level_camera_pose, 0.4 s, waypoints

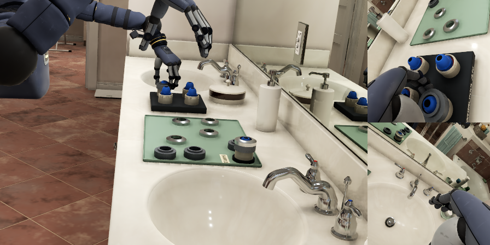R -7 162 1024, 0 100 0, 100 0 -1, 96, tips 15 -12 123, 21 106 124, 4 106 125, -13 107 122, -28 104 102. L -36 429 1862, -1 100 1, -72 -1 69, 58, tips 14 -9 124, 24 -82 125, 7 -82 125, -10 -43 56, -22 -42 51. Base. Camera 497, 2 29 96, 100 -8 0
R498540506500600500600500499096t500500500i500500500m500500500r500500500l500500500 L491607716499600501428499569058t500500500i500500500m500500500r500500500l500500500 B500500500

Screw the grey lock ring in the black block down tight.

L491607715500600500401500515058t501499500i500499500m499499500r500502504l500501503
